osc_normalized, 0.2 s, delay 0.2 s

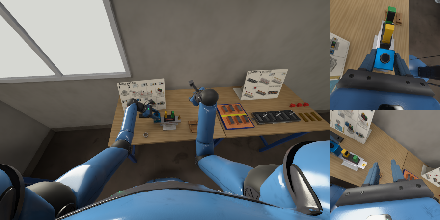R 580 -217 387, 71 -1 -71, 50 -71 50, 35. L 606 24 161, 0 -71 -70, -100 0 0, 52. Base. Camera 105 -5 893, 60 -4 -80, -7 -100 0

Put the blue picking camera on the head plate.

[0.000, 0.000, 0.000, 0.000, 0.000, 0.000, 0.25, -0.003, 0.003, -0.028, 0.004, -0.004, 0.003, 0.20, 0.000, 0.000, 0.000]
